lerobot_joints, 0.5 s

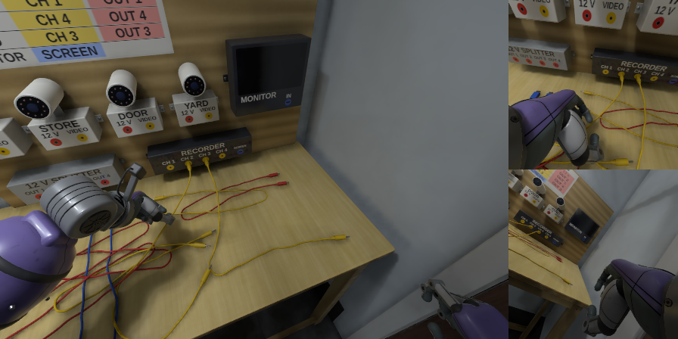R joints -31 6 34 142 80 -26 -51, 287 -300 81, 57 5 -82, 82 7 57, 18, tips 17 24 106, 17 70 108, 6 43 75, -10 40 66. L joints 42 49 -22 125 34 -82 100, 484 205 81, 17 -55 -82, -67 -67 31, 13, tips 17 -27 106, 17 -67 108, 7 -44 74, -10 -40 66. Torso joints 408. Base. Head 0 43. Camera 177 0 514, 74 0 -68, 0 -100 0
{"right_j1.pos": -30.9, "right_j2.pos": 6.2, "right_j3.pos": 34.3, "right_j4.pos": 141.8, "right_j5.pos": 80.0, "right_j6.pos": -26.4, "right_j7.pos": -51.3, "right_grip.pos": 18, "right_thumb_x.pos": 16.6, "right_thumb_y.pos": 24.2, "right_thumb_z.pos": 106.4, "right_index_x.pos": 16.8, "right_index_y.pos": 70.2, "right_index_z.pos": 107.8, "right_middle_x.pos": 6.1, "right_middle_y.pos": 43.3, "right_middle_z.pos": 74.6, "right_ring_x.pos": -10.2, "right_ring_y.pos": 40.2, "right_ring_z.pos": 66.0, "left_j1.pos": 42.2, "left_j2.pos": 48.8, "left_j3.pos": -22.4, "left_j4.pos": 124.9, "left_j5.pos": 34.5, "left_j6.pos": -82.4, "left_j7.pos": 99.7, "left_grip.pos": 14, "left_thumb_x.pos": 17.2, "left_thumb_y.pos": -27.2, "left_thumb_z.pos": 106.3, "left_index_x.pos": 17.4, "left_index_y.pos": -66.7, "left_index_z.pos": 108.1, "left_middle_x.pos": 6.6, "left_middle_y.pos": -43.9, "left_middle_z.pos": 73.7, "left_ring_x.pos": -9.8, "left_ring_y.pos": -40.4, "left_ring_z.pos": 66.0, "t1.pos": 407.8, "forward.pos": 0.0, "left.pos": 0.0, "turn_left.pos": 0.0, "pan.pos": -0.1, "tilt.pos": 42.5}

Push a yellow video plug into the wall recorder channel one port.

{"right_j1.pos": -30.9, "right_j2.pos": 6.2, "right_j3.pos": 34.3, "right_j4.pos": 141.8, "right_j5.pos": 80.0, "right_j6.pos": -26.4, "right_j7.pos": -51.4, "right_grip.pos": 18, "right_thumb_x.pos": 16.6, "right_thumb_y.pos": 23.3, "right_thumb_z.pos": 105.7, "right_index_x.pos": 16.2, "right_index_y.pos": 70.3, "right_index_z.pos": 107.8, "right_middle_x.pos": 6.0, "right_middle_y.pos": 43.9, "right_middle_z.pos": 74.5, "right_ring_x.pos": -10.2, "right_ring_y.pos": 39.5, "right_ring_z.pos": 66.1, "left_j1.pos": 39.9, "left_j2.pos": 47.4, "left_j3.pos": -35.8, "left_j4.pos": 129.0, "left_j5.pos": 13.1, "left_j6.pos": -73.1, "left_j7.pos": 90.7, "left_grip.pos": 14, "left_thumb_x.pos": 17.3, "left_thumb_y.pos": -27.1, "left_thumb_z.pos": 106.3, "left_index_x.pos": 17.4, "left_index_y.pos": -66.7, "left_index_z.pos": 108.1, "left_middle_x.pos": 6.6, "left_middle_y.pos": -44.0, "left_middle_z.pos": 73.8, "left_ring_x.pos": -9.8, "left_ring_y.pos": -40.4, "left_ring_z.pos": 66.1, "t1.pos": 408.1, "forward.pos": 0.1, "left.pos": -0.1, "turn_left.pos": 0.0, "pan.pos": 0.0, "tilt.pos": 42.5}
